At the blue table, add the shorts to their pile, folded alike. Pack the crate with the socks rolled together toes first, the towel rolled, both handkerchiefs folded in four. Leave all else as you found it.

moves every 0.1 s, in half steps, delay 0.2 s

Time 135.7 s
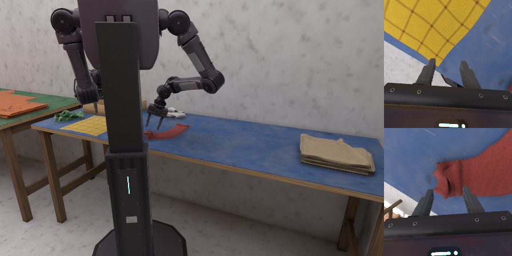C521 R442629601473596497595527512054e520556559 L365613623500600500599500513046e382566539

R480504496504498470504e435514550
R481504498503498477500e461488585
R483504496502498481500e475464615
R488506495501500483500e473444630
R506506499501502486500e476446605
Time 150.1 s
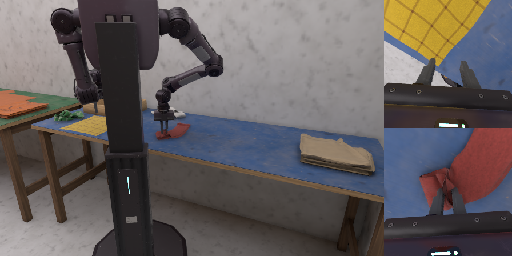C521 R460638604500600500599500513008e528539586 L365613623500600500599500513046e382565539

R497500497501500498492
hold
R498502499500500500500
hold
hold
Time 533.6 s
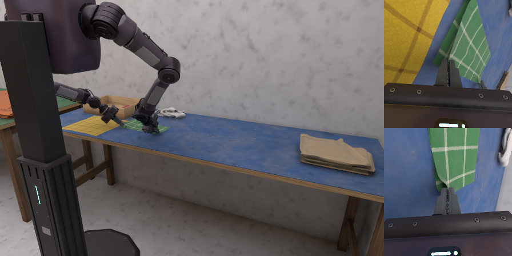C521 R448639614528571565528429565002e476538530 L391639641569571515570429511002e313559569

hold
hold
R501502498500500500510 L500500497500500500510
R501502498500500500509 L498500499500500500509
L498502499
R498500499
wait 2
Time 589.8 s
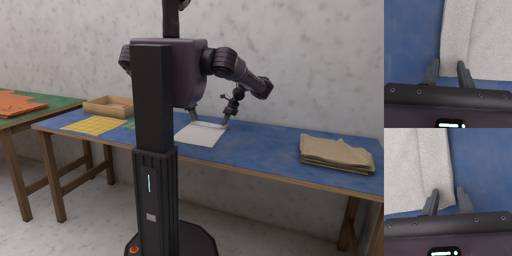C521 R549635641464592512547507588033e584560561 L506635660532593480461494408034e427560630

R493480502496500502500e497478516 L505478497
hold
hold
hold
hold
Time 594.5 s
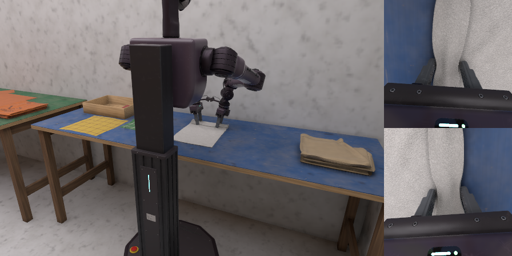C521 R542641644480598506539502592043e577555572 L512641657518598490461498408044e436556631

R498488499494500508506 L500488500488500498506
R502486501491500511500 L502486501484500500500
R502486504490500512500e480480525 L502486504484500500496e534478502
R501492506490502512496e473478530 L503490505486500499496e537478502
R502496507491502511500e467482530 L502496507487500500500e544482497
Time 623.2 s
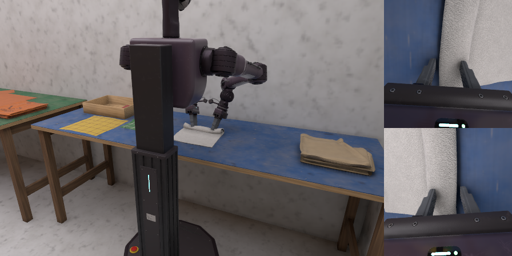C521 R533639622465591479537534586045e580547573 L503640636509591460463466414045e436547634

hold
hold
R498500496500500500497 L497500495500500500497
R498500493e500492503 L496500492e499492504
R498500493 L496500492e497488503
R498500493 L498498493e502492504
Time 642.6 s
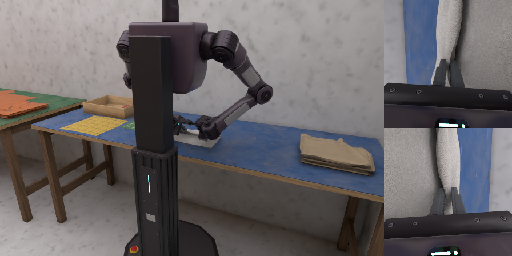C521 R521637595511560579524421556012e579564547 L491637608550561562476578443008e416563617

R498502499500500500507 L500502497502500501512e494504495
R498504496500500500512e501506486 L500502497502500501517e489506491
R498502493e502510478 L497502495e485508490
R498500490500500500514e501510480 L496500492501500498519e485508490
R495500488e501508480 L495500488498500499500e486508489
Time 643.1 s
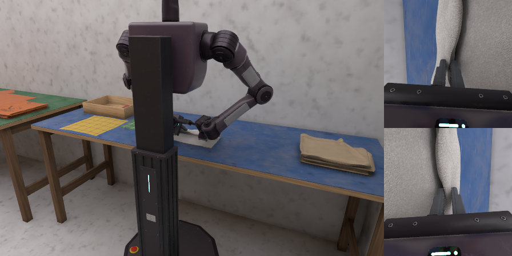C521 R521637594511560579524421556012e579565545 L491637608549561563475579443008e414564616

R493498486497500500503e501508480 L493500484497500500509e485506487
R492500481e501510477 L492500481e485508487
R491500480497500500500e500510474 L491500477496500502503e484510484
R491498480496500502500e502508476 L492498481496500502500e482506488
R493496484495500503507e507502479 L493496484495500503505e481500492
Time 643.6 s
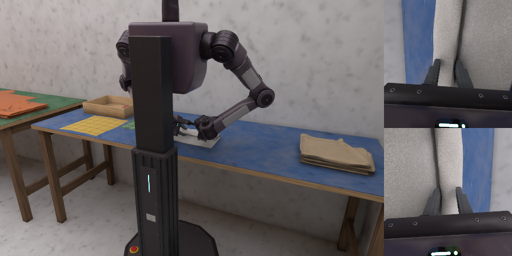C521 R519637591511561578525422558029e579568538 L489637604549562561475578442032e410566612

R496490489492500504500e514494483 L495490488492500504500e478492498
R496484492491500505500e517488486 L496484492489500504500e476486504
R497488495492500504500e513490490 L498488496
R498496499e505496497
hold
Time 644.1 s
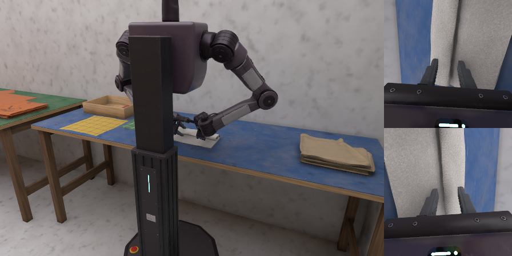C521 R518634587509567573527427563036e582567534 L488633601547568557473572436036e405565611

hold
hold
R498492499e500490500 L500492500e499490502
R498476499e500474500 L500474500e499472502
R500460497e500460500 L500460497e500460500
R500452497e500456500 L498454496e498456499
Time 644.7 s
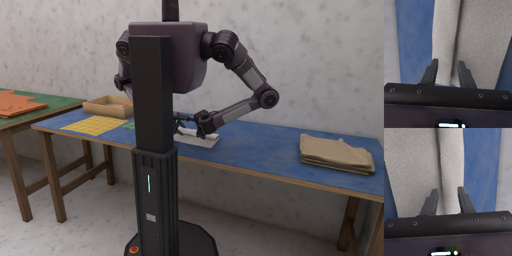C521 R518632588509568573527428564036e583564534 L488631601547568556473572436036e405562612

R501452498e500456500 L500454497e497456500
R500460500e500458500 L500458500e499458502
R498472499e499462502 L500472500e502460501
L498488499
hold
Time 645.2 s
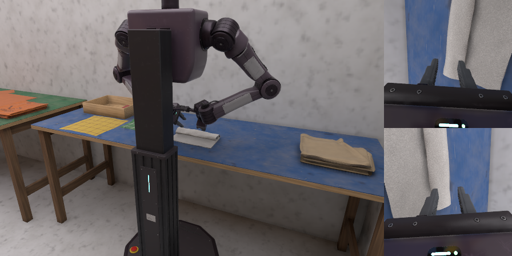C521 R518619588509568573527428564036e583552534 L488619601547568556473572436036e405550612

L500502497
hold
hold
R501504506488500505503e525478489 L502506504488500505503e474476510
R503508513475500511505e547458471 L505510509474500510504e446456512
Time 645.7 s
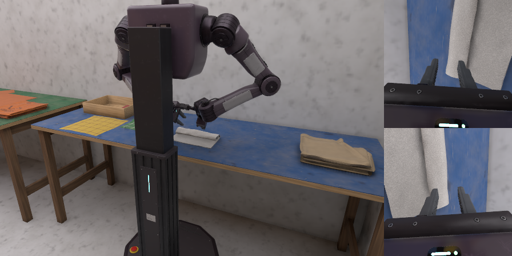C521 R518619587509568573527428564036e582552534 L488618601547568557473572436036e405550611

R504508514474500512500e547458459 L507508514473500511500e435456503
R504508511477500512500e535468451 L507506511475500511500e441468490
R504506508478498511503e525480445 L504504508477500509503e445480478
R502504507478498511500e509494445 L502506507478502508500e456496469
R505506507480498509500 L501508508480502509500
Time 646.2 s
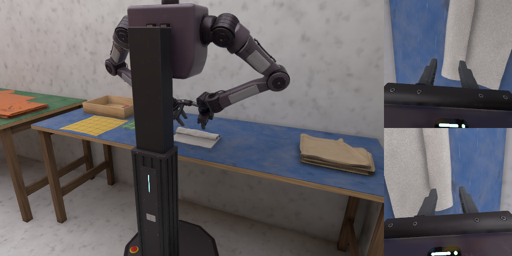C521 R518620591502581558534445576043e592544524 L490620603540582541467555423044e391542611

R508508506480500509503e482524459 L500508510478500511500e487522466
R506508508477500509500e469538472 L501508511477500509500e504534467
R506510508474498510500e463542495 L500510510475500511500e521536478
R507510511474498510500e460542517 L501510511474500512504e538536492
R508512512471500513500 L504510514471500513500
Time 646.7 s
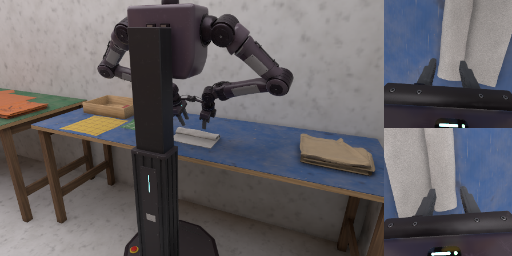C521 R520622594494591541537464586045e586550516 L491622606533591523463535414043e389548603

R507512514469500513504 L504512514469502516507
R507510514466500513500 L504512514467502515500
R504508511469500513500e480506572 L505508512470500514500e559502533
R501504506481498508500 L503504505482500509500
hold
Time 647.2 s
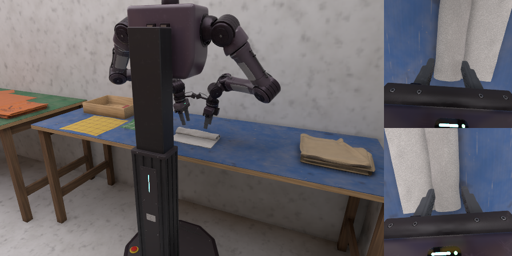C521 R522624597483598514540494591049e578557529 L492624611522598497461505408050e404554607

hold
hold
hold
hold
hold
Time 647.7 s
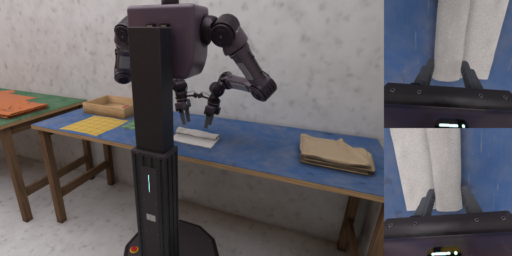C521 R522624598481598508539500592049e577557531 L492624611519598492461500408050e406553608

hold
hold
R500504500499500502500 L500504500497500500500
R504514508488500508500e500492528 L504516508486500504500e523492519
R506524515476500514500e498484556 L507526516474500507500e544486534
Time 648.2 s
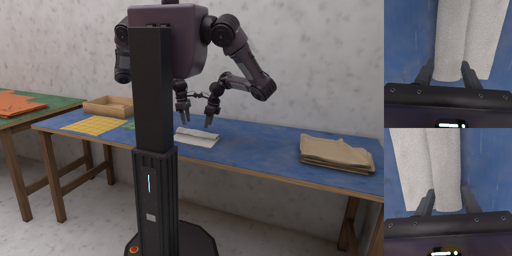C521 R522624598481598508539500592049e577557531 L492625611519598492461500408050e406553608

R507530516472502516500e494482567 L508528519468500510500e555482537
R505528512472502516500e489482564 L505526512468500510500e556482533
R503524505476500514500e488482555 L502524504472500508500e550482528
R500524500481500510500e488482549 L500524500479500506500e545484521
R500524500484500507500e486486543 L500524500484500507500e543488514
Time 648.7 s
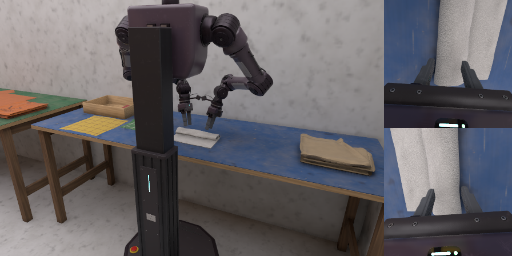C521 R524631602468594487538526589049e575552547 L494631615512594467462474412050e420549617

R502522501488500505500e484490536 L499524502488500505500e538492511
R500520500493500502500e489492522 L497520500495500503500e523494506
R500518497e495494512 L498518499499500502500e512494505
R500516497500500500500e498496509 L500516497e509496505
R498514499e499496507 L501512498e507496504
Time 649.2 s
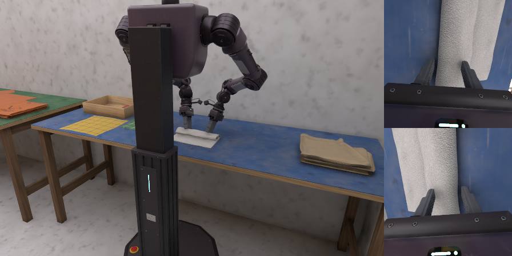C521 R524637602463590476537538585049e572549555 L494637615507590456463461415050e428547619

Re501496506 L500508500e503496503
hold
hold
hold
R501502498
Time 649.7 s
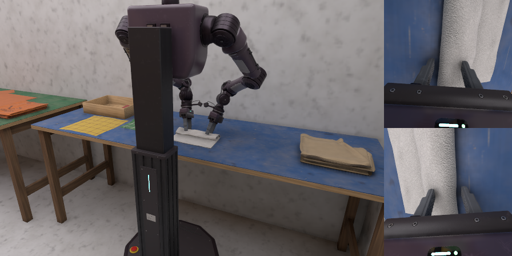C521 R524639602463590476536538585049e573549556 L494639615507590456463461415050e428546620

R500502497500500500497 L500502497500500500497
R498500496 L498500496
R498500493e506494502 L498500493
R498500493e509490502 L496500492e495494503
R497498495500500500497e509492502 L496498492e495492506
R495498493e507492501 L497498495500498500497e496494505
R498498493500500500497e507492501 L497500495e496494505
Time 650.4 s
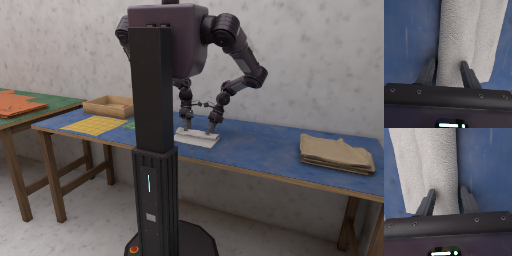C521 R523639601463590476536538585043e574548556 L494639614507590456463461415047e427545621

R498498493e507492501 L497498495500500500497
R498500493500500500497e507492501 L498498493
R498500493 L498498493500500500497
R495498493500500500497 L496500492
R496498492 L496500492500500500497
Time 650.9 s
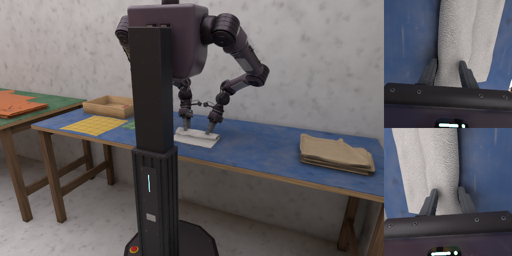C521 R523638600463590476537538585037e576546556 L493638613507589456464461415038e426545621

R496500492500500500497 L498500493
R498500493 L497498495500500500497
R498500493500500500497 L497498495
R498500496 L498500496500500500497
R500500497500500500497
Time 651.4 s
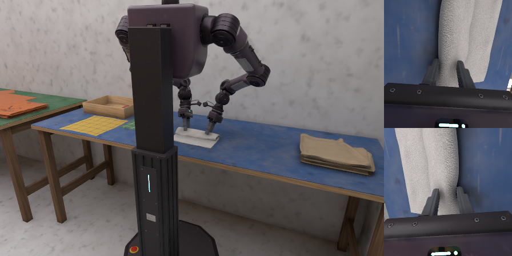C521 R522637598463590475537538585029e577546555 L492637612507589456464461415033e425545621

L498502499501500498497
R498502499500500500497
R498502499 L500502497500500500497
R498502499501500498497
L500500497500500500497
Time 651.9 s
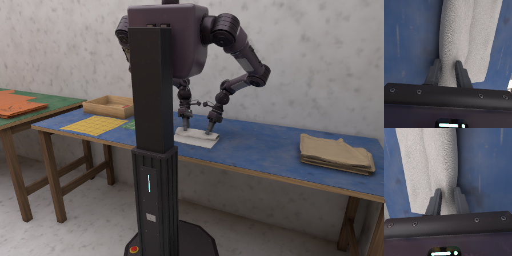C521 R522637598463589475536539585023e577546555 L492637611508589456464461415024e424545621

R500502497500500500497 L498500499
L498502499500500500497
R501502498500500500497
L498502499500500500497
R498500499500500500497
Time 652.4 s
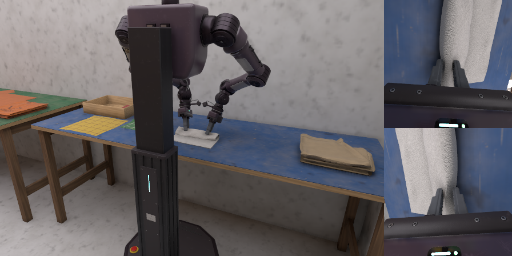C521 R522637598463590476537538585016e577546555 L492637611508589456464461415019e424545621

R498500499 L498502499502500501497
hold
L500500497500500500497
hold
L498502499
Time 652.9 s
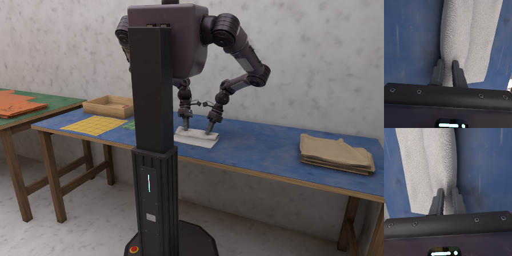C521 R522637598463590475537538585015e577546555 L492637611507590456464461415014e424545621

R500502497503500500500 L498502499503500500500
R500500497511500496500 L500498497511502496500
R498494496519500490500 L498494496519502492500
R496488492524500486500 L495490491526500490500
R495486488530498486500 L495486488530500489500
R494484485530498486497 L495484488533500488500
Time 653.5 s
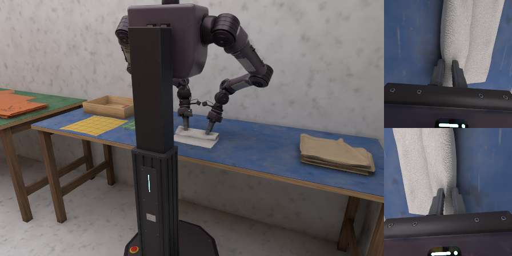C521 R522636598468593485538528588014e581546549 L492636611511593465462472412014e417545620

R494484485530500486500 L494484485531500487500
R493486484531500487500 L493486484531500487500
R491486482531500487500 L493488484531500487500
R491488482531500487500 L492488481530500486500
R490492481531500487500 L492490478530500486500
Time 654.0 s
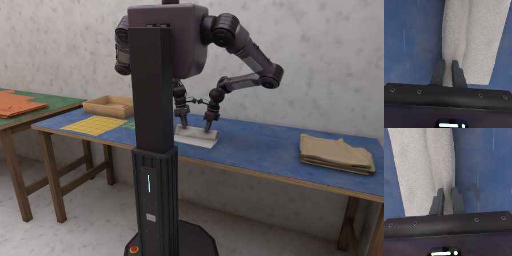C521 R520631594481597512539496592014e589544535 L491632607522597495461504408014e402543616

R489494478531500487500 L492494475531500487500
R489498478531500487500 L492498475531500487500
R489502478529500487500e511486486 L491502477529500487500
R489504478525502489500e506488515 L492504478525500489500e504490511
R490504481525502489500e498496537 L494504479523500491500e528496523
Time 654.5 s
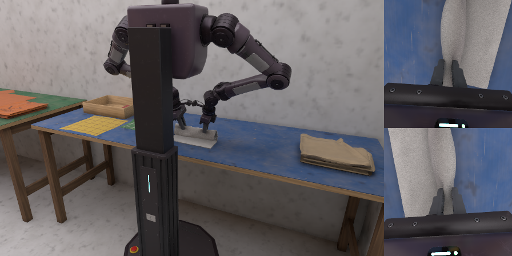C521 R518629588493591540537466586014e592542526 L489629601533592522463534414014e392541612

R493506484525500489500 L491504482523500491497e544510518
R497506482525502489500 L488506483526498490500e550526508
R494506479525502489500e455536548 L490508481525498489500e553542492
R491510480525500489500e443552525 L491510480525500489500e546554473
R491516480525500489500e442560499 L492514481525500489500e533560454
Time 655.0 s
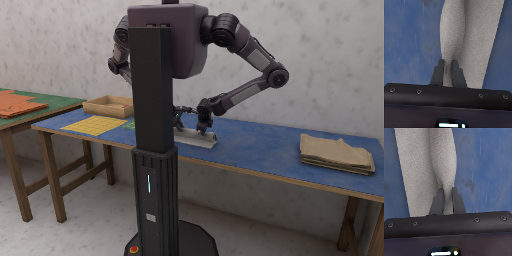C521 R516630583502581558533444576014e587546538 L486630596540582541467555423014e402545614

R491520482525502489500e442560476 L492520481525498489500e520558441
R491524482523502491500e445556460 L492524481523498491500e509554435
R491526482523502491500e451548449 L492526481523500491500e502546434
R493518486516500493500e468530460 L496518486516500493500e501528454
L498508493
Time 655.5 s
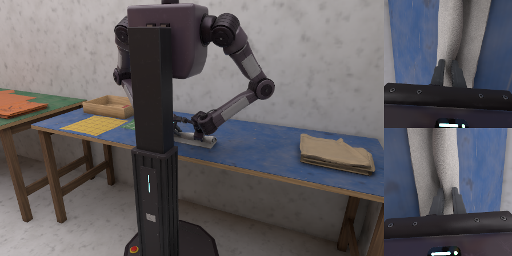C521 R514635578509567574527427563014e573560531 L483635590547567557473573437013e407560600

hold
hold
hold
hold
R498502496 L498502496
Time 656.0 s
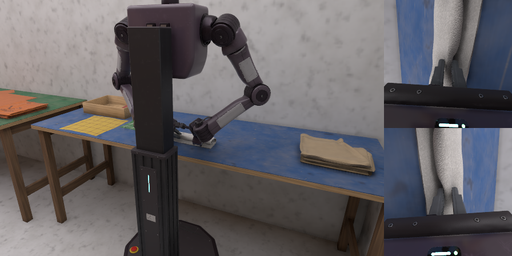C521 R513637576510563577525423559014e571562529 L483637589549563561474577441013e407561597

R498504493e500504484 L497504495e489504488
R496504492e501504477 L496504492e484504484
R496504489e499504479 L496502492e486502486
R496504489e497504482 L496504492e487502487
R496504492e498502483 L496504492e490502487
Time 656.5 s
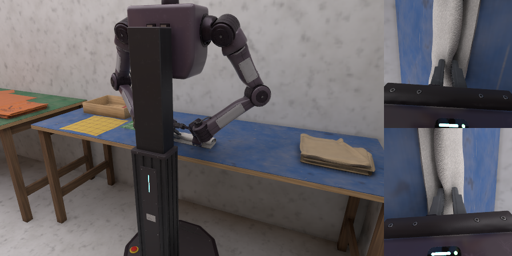C521 R512637575510563577525423559014e571562525 L482637588549563561474577441013e404562595

R498502496 Le494502492
hold
hold
hold
hold
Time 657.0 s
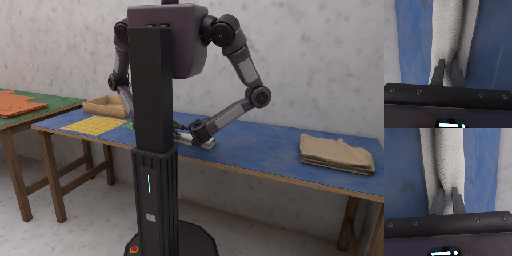C521 R512637574510563577525423559014e570563523 L482637587549563561474577441013e403562593

R498502496500500500510 L498502496500500500511
R497500495500500500514e500500484 L498502493500500500515e490500490
R495500491e499500476 L496500489e484500484
R494500485499500502516e499502479 L495498488499500502517e486500486
R492500481e498502480 L493500484497500500500e486500486
R491500480496500502500e498502477 L491500480497500500503e486500483
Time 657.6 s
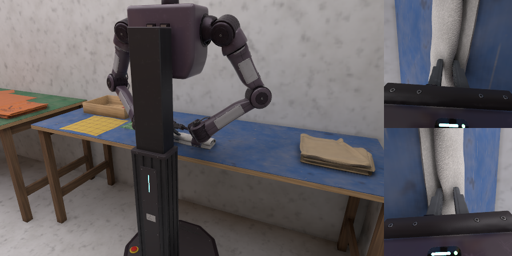C521 R511637573510563577525423559030e570563519 L481637586548563560474576441030e401562590

R491500480e498500477 L491500477496500502500e487500481
R491498480496500502508e499500479 L491498480495500503505e484498484
R494492485492500504500e512492476 L493492486492500504500e476492491
R498486490485500506506e522484474 L496486492485500506506e468486497
R500480497480500509500e529478475 L500480497480500509500
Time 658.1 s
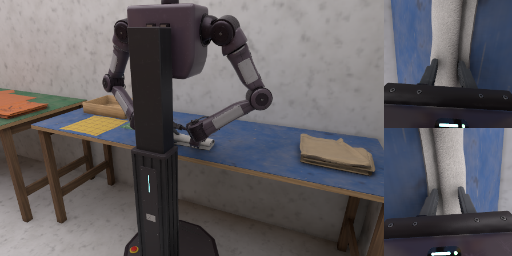C521 R509636567509566575527426562038e571563513 L479636580547567558473573438038e396562586

R500478500475500511507e533474478 L500476500477500509507
R501476506471500513500e539470491 L503476505473500511500
R501476508470500514507e544464503 L505476507470500511507
R504478511471500513500 L505478509470500511500
R504482511474500512500 L505484509473500511500
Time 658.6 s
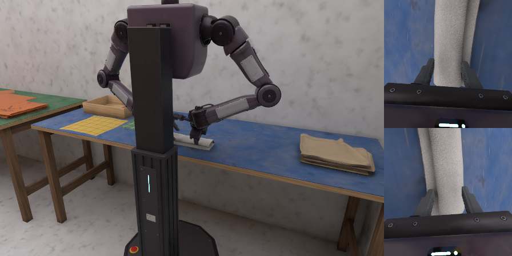C521 R509630567502582558533445577057e580555509 L479630580540582541467555423057e389554593

R501486508477500512511 L506488508475500511512
R502492507480500509500 L503490505478500508500e466480485
R499496507481498508500e495496459 L505494504481500508500e471496466
R501496506482498509514 L502496504481500508513
R501496506482498509500e457526452 L506496505481502508500e499528445
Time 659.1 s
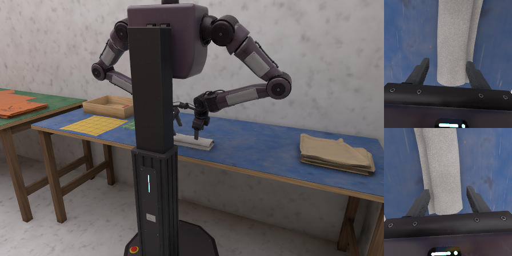C521 R510625571494592538538467586069e586549504 L481625583532592521463533413069e381547593

R504498508481498508500 L502500507482502509500e515544437
R508500506481500508500e414556466 L498502509482500509500
R509502505482500506513 L497502510482500509514
R506502505482500506500 L501502508482500509500
R497500513485498509500e458538548 L504502508484500507500e554534503
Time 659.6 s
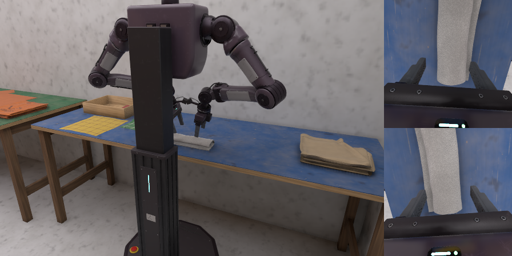C521 R511624573486596522539485591089e569560494 L482624586525597505461515409089e386558579

R491500514487498510500e538504596 L506502508485502506500e547514541
R506504505486500504500e575478604 L504502508486502507500e536504551
R515506497488500498500e550480562 Le521500531
R505504497496500499500
hold
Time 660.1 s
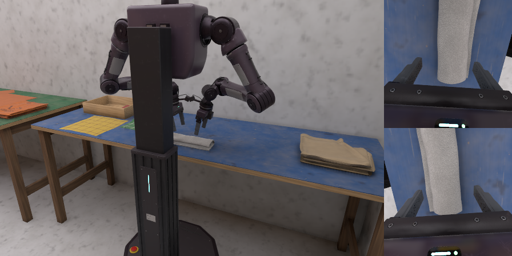C521 R512624575481598510540499592096e573561511 L483624589519598492461500408096e396562585

L497502497500500500500
L500502500
R500502500
R500502500
R500500500
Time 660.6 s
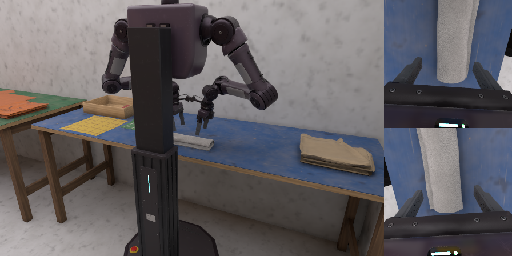C521 R512624575481598509540500592096e573561512 L483624588519598492461500408096e396562585

hold
R500502500
hold
R500502497500500500503 L498502499500500500503
R497506495 L497506495
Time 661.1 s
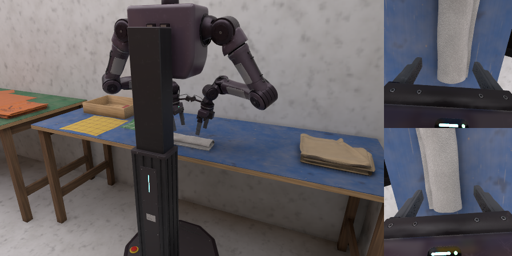C521 R513624576481598509540499592096e573561512 L483624588519598492461500408096e396562585

R496510492500500500508e508494499 L495510491500500500507e492494504
R496516486e512492495 L493516484e486492501
R494522485500500500505 L492522481500500500510
R494524485 L492524481
R495524491 L496524486
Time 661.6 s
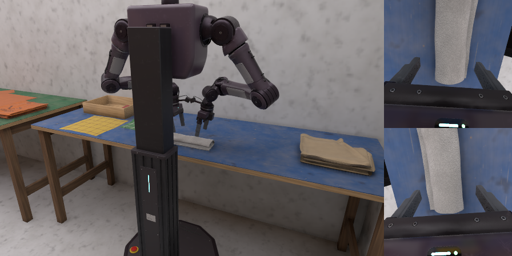C521 R512626574481598508539500592108e575560511 L482626586519598491461499408108e393561585

R497524495 L498524493
R498526496 L497526497
R500526497 L498526499
R498524499 L498524499
R501526498 L498524499
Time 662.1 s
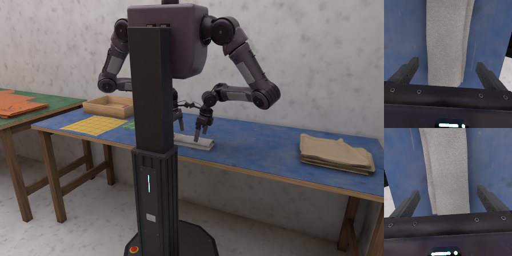C521 R511633572481598508539500592108e575559509 L481633584518598491460499408108e391560583

R500526500 L498526499
R500526500 L500526497
R498524499 L498526499
R500522497 L500522500
R498516499 L500516500
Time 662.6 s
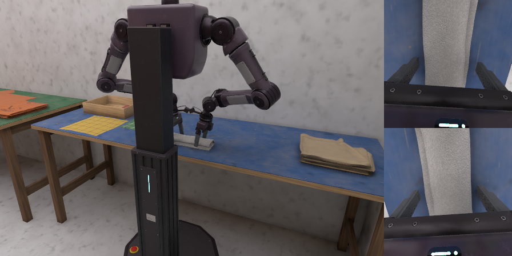C521 R511640572481598508539500592108e575560508 L481639584519598491461499408108e391560583

R498510499 L501508498
L500504497
hold
L498502499
hold
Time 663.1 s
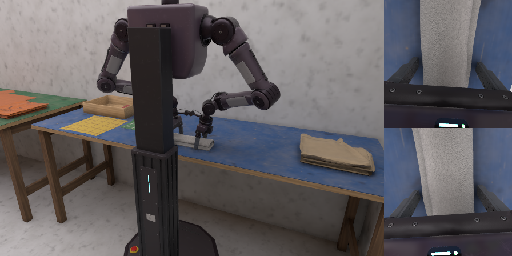C521 R511642572481598508539500592108e575560508 L481642584519598491461499408108e391560583

hold
hold
R498500496
hold
R500502497
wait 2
R500502497500500500497 L500502497501500498497
R497502495503500500496 L500502497501500498496
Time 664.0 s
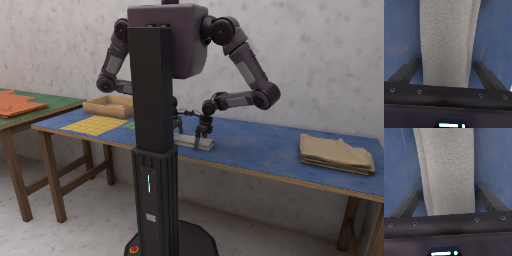C521 R511642572481598508539500592108e575560508 L481642584519598491461499408108e391560583

R496502492 L500502497503500500500
R498502493504500498500 L498502496506500499500
R498502493507500498500 L497502495507500498500
R496500492507500498497 L497500495505500497497
R495502491505500497500 L497500495505500497500
